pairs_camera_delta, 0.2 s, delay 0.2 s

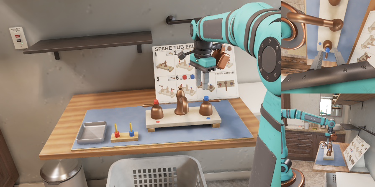R 248 -37 983, 8 90 44, -36 -38 85, 36. Camera 1364, -9 -90 -44

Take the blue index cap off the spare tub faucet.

position x=+25 y=+25 z=+11 rotation rx=+1.7 ry=+19.1 rz=+9.2
